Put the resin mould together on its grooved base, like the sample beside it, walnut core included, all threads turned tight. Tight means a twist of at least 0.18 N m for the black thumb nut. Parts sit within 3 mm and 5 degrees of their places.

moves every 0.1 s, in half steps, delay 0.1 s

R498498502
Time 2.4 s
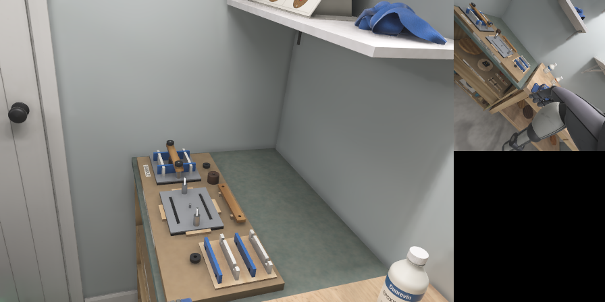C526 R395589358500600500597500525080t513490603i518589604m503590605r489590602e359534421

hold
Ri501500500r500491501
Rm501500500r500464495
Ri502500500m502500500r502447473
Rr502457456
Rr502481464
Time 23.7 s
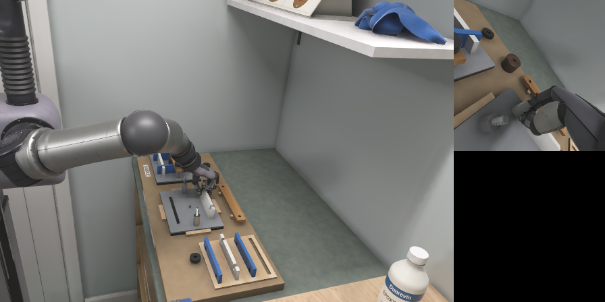C526 R495654484496600496593505537002t513534602i518549605m505548604r491536547e466573411

R496502500504500484500
R488502497508500473500
R488502499508500477500
hold
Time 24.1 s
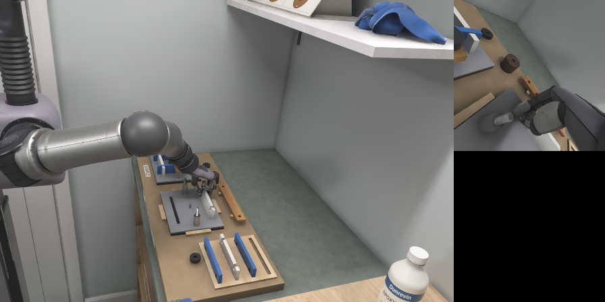C526 R495654484506600499593495537002t513534602i518549605m505548604r491536547e467573410

R494500501
hold
hold
hold
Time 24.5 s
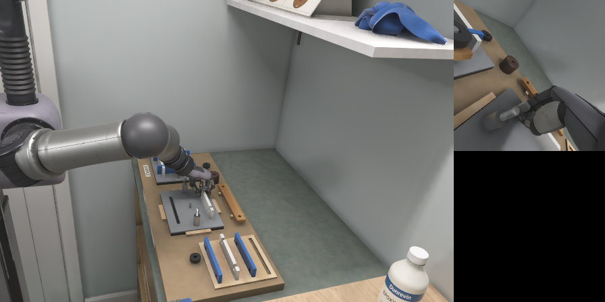C526 R495654484510600501593491537002t512534602i518549605m505548604r491536547e467573410

hold
Rt500510496i500493498m500495498
Rt500501500i500499500m500499500
Rt500499500i500501500m500501500
Rt500498500i499503500m500503500
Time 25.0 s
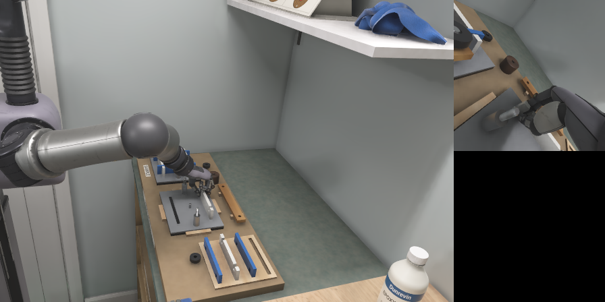C526 R494654484509600501593491537004t513532603i519549605m505549605r491536547e467573410

Rt500497500i499504500m500504500
Rt500494500i500506500m500506500r500499502
Rt500493501i501504500r500499504
Rt500494501i502503500r500499504
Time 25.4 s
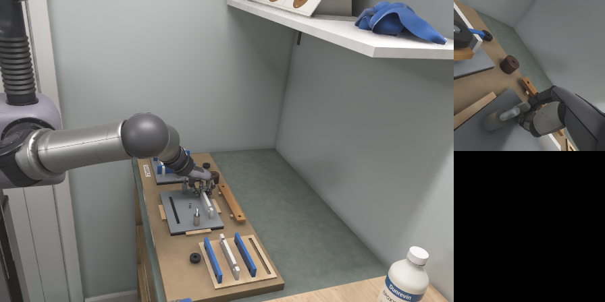C526 R494654484509600501593491537014t513528603i518555605m505554605r491535548e467573410

Rt500496501r501499505
Rr501499504
Rm500501500r500499504
Rr500500502
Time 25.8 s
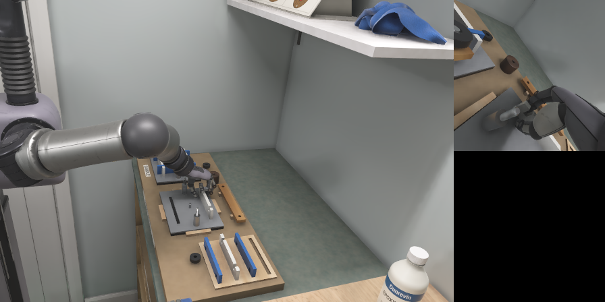C526 R494654484509600501593491537021t512523604i520556605m505556605r492534554e467573410

R498484502
R498460502e493482487
R501430492e483468471
R508406473e471456448
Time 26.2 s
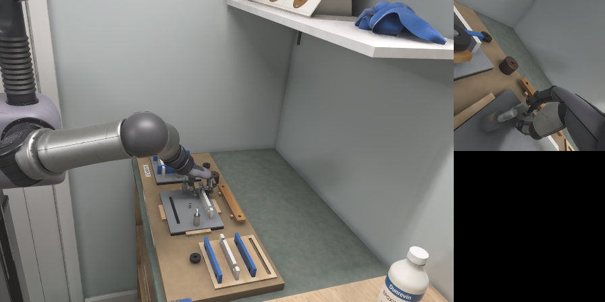C526 R494651484509600501593491537021t512523604i520557605m505557605r492534555e466571408

R517408444500502502500e463462423
R528434411e458482399
R537464384498504504500e455504386
R542486372499504506500e453524384
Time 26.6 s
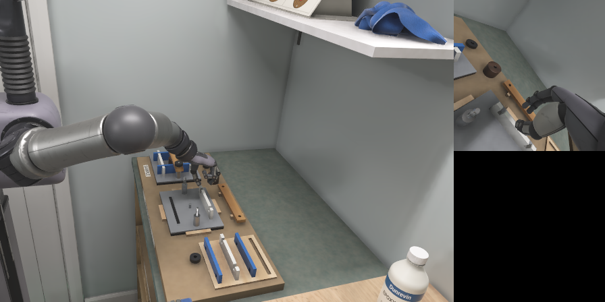C526 R498638474509600501593491536021t512523604i520557605m505557605r492534555e459567393

R544496367499504506500
R544498367499504506500
R544498367499504506500
R544498365499506506500
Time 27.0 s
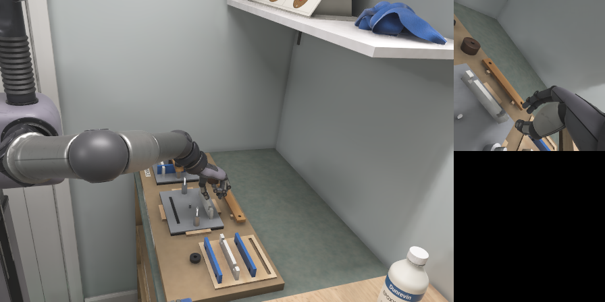C526 R505637451505600501594495534021t512523604i520557605m505557605r492534555e450573375

R544502367499504506500
R542508370499504506500
R538522388
R528538413498504504500
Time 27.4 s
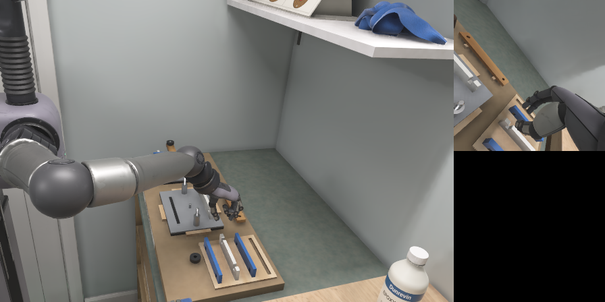C526 R512637429501600501595498531021t512523604i520557605m505557605r492534555e441581364

R519546444
R510544473
R503532490
hold
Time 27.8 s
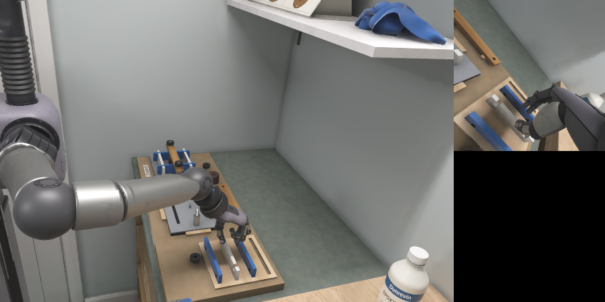C526 R515644420500600500595500530021t512523604i520557605m505557605r492534555e440585362

hold
R498500502
hold
hold
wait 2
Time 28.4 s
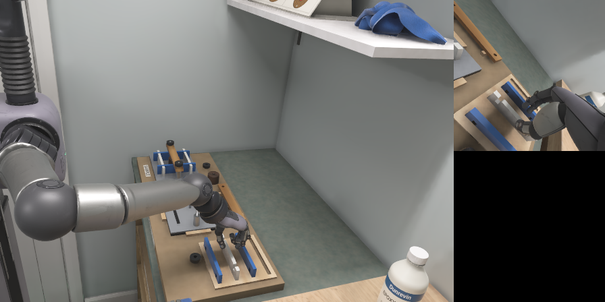C526 R515646419500600500595500530021t512523604i520557605m505557605r492534555e440585362

R500512504500498500500
R500526504500496500500
R500536504
R500536502t500503500i500496500m500497500
R500528502t500504500m500496500
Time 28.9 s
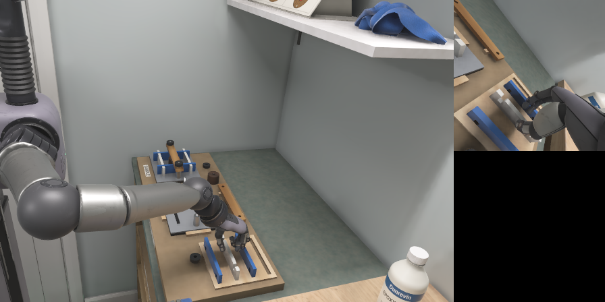C526 R516650420500600500595500531021t512523604i520556605m505557605r492534555e441585363

R498520502m500496500
R498510502t500503500m500499500
Rt500501500i500499500m500499500
Rt500504499i500497499m500498499
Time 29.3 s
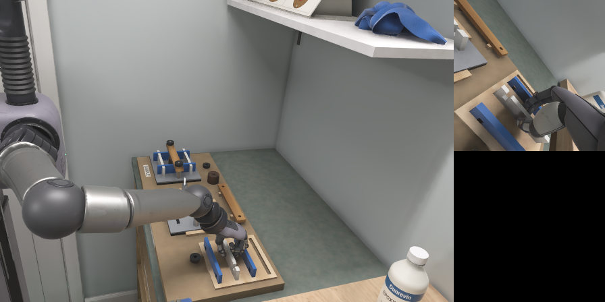C526 R516654420500600500595500531013t513527604i520553605m505553605r492534555e442585364

Rt500502500i500497500m500498500
Rt500503500i500496500m500496500
Rt500502501m500497501
Rt500503500i500496500m500496500
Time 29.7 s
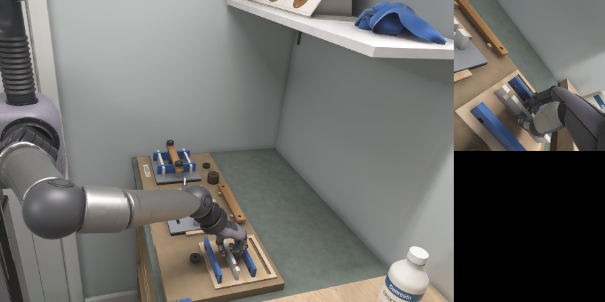C526 R516654420500600500595500531007t513529604i520549605m505550605r492534555e442585364

Rt500500501i500498500m500496500
Ri500499500m500499500
Rt501507498i499497499m500498499
Rt501515495i499495498m500496498r500500498
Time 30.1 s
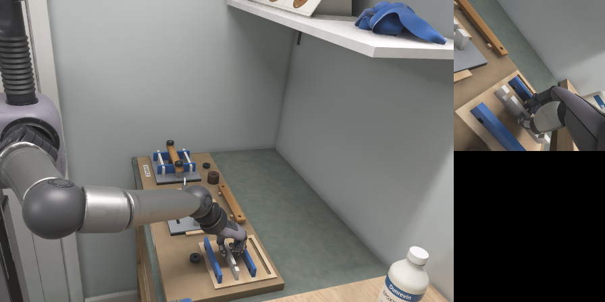C526 R516653420500600500595500531006t513529605i520548606m505548605r492534555e442585364

Rt502518493i498492497m500493497
Rm500493496r500500498
Rt502517493i498491496m499492496r500500498
Rr500500498
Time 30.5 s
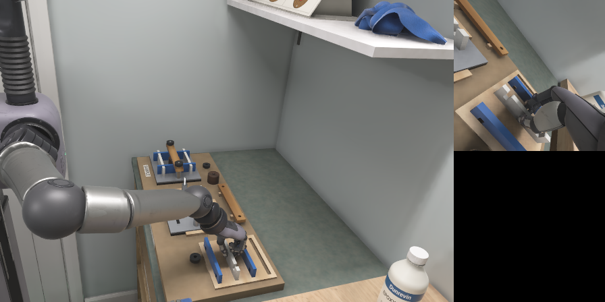C526 R516654420500600500595500531003t513532604i519547605m505547605r492534552e442585364

Ri499491497r500500498
hold
Rt502516494r500500498
R498486502
R498464502
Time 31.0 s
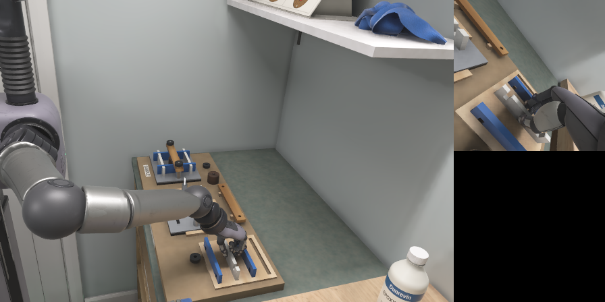C526 R516654420500600500595500531003t513532604i520547606m504547605r492534550e442585363

R498432502r500501498
R496400504e481496488
R482392520
R458408546
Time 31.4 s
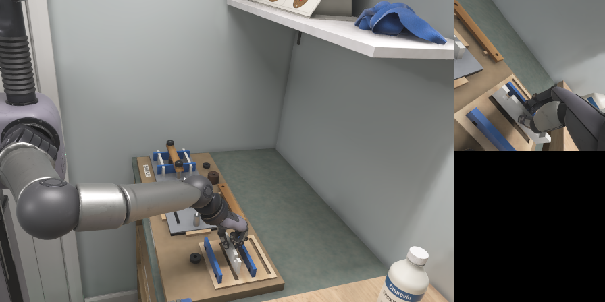C526 R515642420500600500595500531003t513532604i520547605m504547605r492535548e439584362

R436438572r500501499
R422466592
R415486598498500498500
R411494601
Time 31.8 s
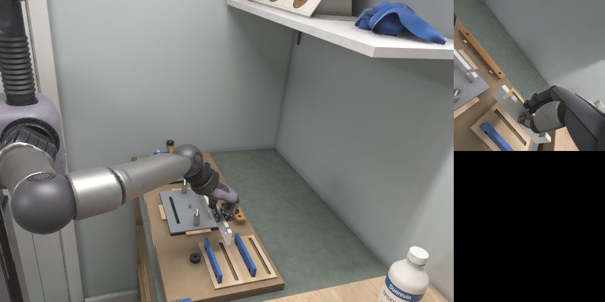C526 R506632432500600500595500531003t513532604i520547605m504547605r492536547e440579364

R409498603
R409500603
R409502603e543444570
R411504603e546446582
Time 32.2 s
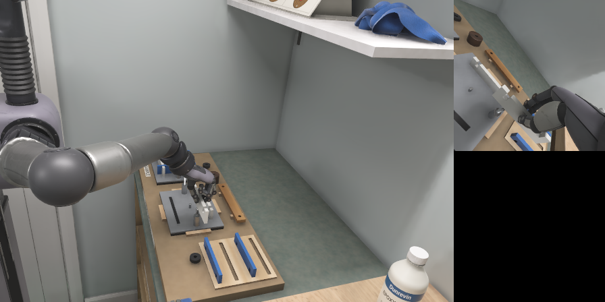C526 R491632449501600499595499531003t513532604i520547605m504547605r492536547e446570373

R416520594
R429544579
R449566557
R471576533
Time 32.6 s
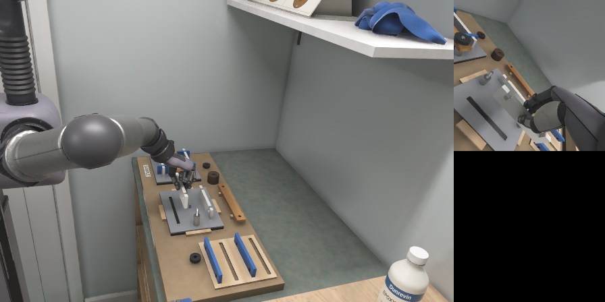C526 R478636463501600499595499531003t513532604i520547605m504547605r492536547e454564388

R487568515
R494552505
R498532500
hold
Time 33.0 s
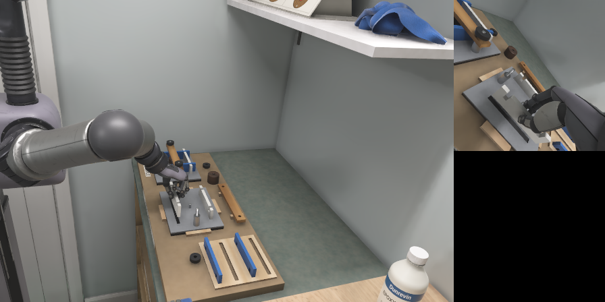C526 R476647466501600499595500531003t513532604i520547605m504547605r492536547e459567393

hold
hold
hold
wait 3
R502506504499502512500
